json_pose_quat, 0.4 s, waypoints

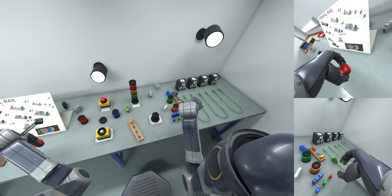R 424 -380 1012, 31 -15 -94, 36 -90 26, 28, tips 15 26 124, 24 68 125, 7 69 125, -10 40 66, -21 39 59. L 446 527 944, 0 0 -100, -64 -77 0, 33, tips 15 -22 124, 24 -70 125, 6 -70 125, -10 -41 57, -22 -41 52. Base. Camera 110 -19 1517, 66 -17 -73, -25 -97 0
{"right": {"position": [0.424, -0.380, 1.012], "rotation": [0.108, 0.964, 0.202, 0.137], "gripper": 0.028, "thumb": [0.015, 0.026, 0.124], "index": [0.024, 0.068, 0.125], "middle": [0.007, 0.069, 0.125], "ring": [-0.010, 0.040, 0.066], "little": [-0.021, 0.039, 0.059]}, "left": {"position": [0.446, 0.527, 0.944], "rotation": [0.001, -0.940, 0.342, 0.000], "gripper": 0.033, "thumb": [0.015, -0.022, 0.124], "index": [0.024, -0.070, 0.125], "middle": [0.006, -0.070, 0.125], "ring": [-0.010, -0.041, 0.057], "little": [-0.022, -0.041, 0.052]}, "base": [0.000, 0.000, 0.000]}

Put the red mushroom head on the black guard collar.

{"right": {"gripper": 0.027, "index": [0.023, 0.068, 0.125], "little": [-0.021, 0.039, 0.060]}, "left": {"position": [0.446, 0.527, 0.967], "rotation": [0.000, -0.940, 0.342, 0.001], "gripper": 0.018, "thumb": [0.016, -0.037, 0.121], "index": [0.023, -0.062, 0.123], "middle": [0.006, -0.063, 0.123], "ring": [-0.011, -0.042, 0.057], "little": [-0.021, -0.041, 0.052]}}
